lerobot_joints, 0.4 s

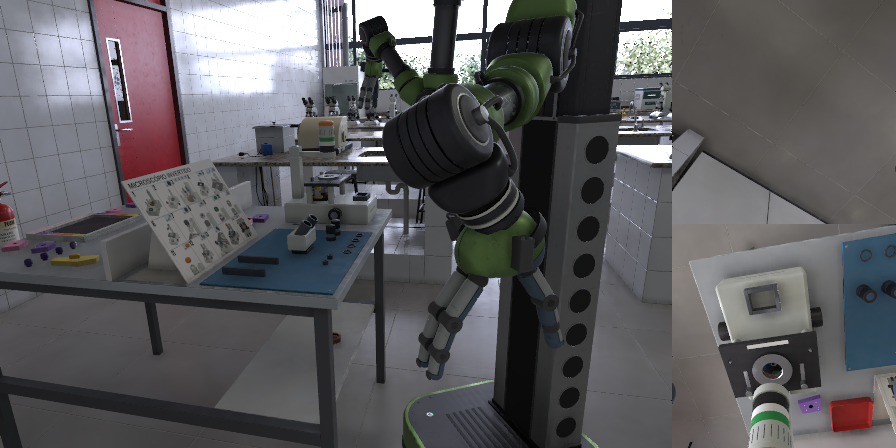R joints 65 -3 142 -30 -106 -135, 188 -547 410, 13 -9 -99, 55 83 0, 126, tips 0 -73 146, 12 72 147, -12 72 147. L joints 41 33 50 -27 -113 -45, 444 593 176, 0 0 -100, -100 0 0, 126, tips 0 75 145, 12 -74 147, -12 -74 147. Torso joints 819. Base. Camera 706 968 438, -24 -93 -27, -97 26 -4
{"right_j1.pos": 65.2, "right_j2.pos": -2.9, "right_j3.pos": 141.7, "right_j4.pos": -30.2, "right_j5.pos": -106.4, "right_j6.pos": -135.3, "right_grip.pos": 100, "right_thumb_x.pos": 0.0, "right_thumb_y.pos": -73.3, "right_thumb_z.pos": 145.5, "right_index_x.pos": 11.5, "right_index_y.pos": 71.9, "right_index_z.pos": 147.0, "right_middle_x.pos": -11.5, "right_middle_y.pos": 71.9, "right_middle_z.pos": 146.8, "left_j1.pos": 40.7, "left_j2.pos": 33.1, "left_j3.pos": 49.5, "left_j4.pos": -27.0, "left_j5.pos": -112.6, "left_j6.pos": -44.5, "left_grip.pos": 100, "left_thumb_x.pos": 0.0, "left_thumb_y.pos": 75.2, "left_thumb_z.pos": 145.4, "left_index_x.pos": 11.5, "left_index_y.pos": -74.1, "left_index_z.pos": 146.5, "left_middle_x.pos": -11.5, "left_middle_y.pos": -74.1, "left_middle_z.pos": 146.5, "t1.pos": 818.8, "forward.pos": 0.0, "left.pos": 0.0, "turn_left.pos": 0.0}

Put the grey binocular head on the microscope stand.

{"right_j1.pos": 61.0, "right_j2.pos": -3.4, "right_j3.pos": 142.4, "right_j4.pos": -32.7, "right_j5.pos": -108.4, "right_j6.pos": -133.2, "right_grip.pos": 100, "right_thumb_x.pos": 0.0, "right_thumb_y.pos": -73.2, "right_thumb_z.pos": 145.4, "right_index_x.pos": 11.5, "right_index_y.pos": 71.6, "right_index_z.pos": 147.1, "right_middle_x.pos": -11.5, "right_middle_y.pos": 71.7, "right_middle_z.pos": 147.0, "left_j1.pos": 40.7, "left_j2.pos": 33.1, "left_j3.pos": 49.5, "left_j4.pos": -27.0, "left_j5.pos": -112.7, "left_j6.pos": -44.5, "left_grip.pos": 100, "left_thumb_x.pos": 0.0, "left_thumb_y.pos": 75.2, "left_thumb_z.pos": 145.4, "left_index_x.pos": 11.5, "left_index_y.pos": -74.1, "left_index_z.pos": 146.5, "left_middle_x.pos": -11.5, "left_middle_y.pos": -74.1, "left_middle_z.pos": 146.5, "t1.pos": 818.8, "forward.pos": 0.1, "left.pos": -0.1, "turn_left.pos": 0.0}
